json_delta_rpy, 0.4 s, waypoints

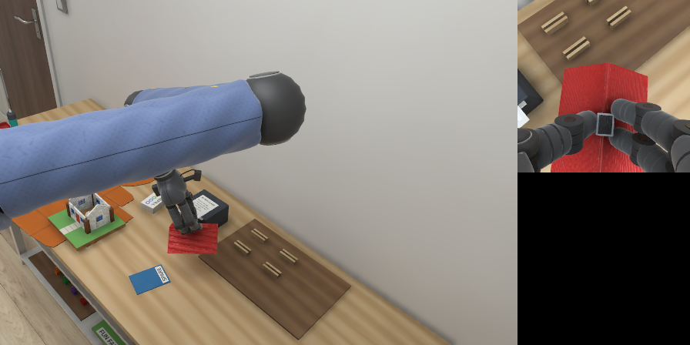R 680 -388 183, 16 -36 -92, -91 -41 0, 11, tips 0 -17 176, 15 16 178, -15 17 178. Camera -133 -790 1019, 78 22 -58, 33 -94 10

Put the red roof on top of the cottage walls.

{"arm": {"position": {"x": 10.6, "y": 164.6, "z": 18.3}, "rotation": {"roll": -0.1, "pitch": 0.2, "yaw": -25.0}, "grip": 0.00, "thumb": {"thumb_x": 0.0, "thumb_y": 6.7, "thumb_z": -2.7}, "index": {"index_x": 0.0, "index_y": -4.8, "index_z": -1.7}, "middle": {"middle_x": 0.0, "middle_y": -6.7, "middle_z": -2.2}}}
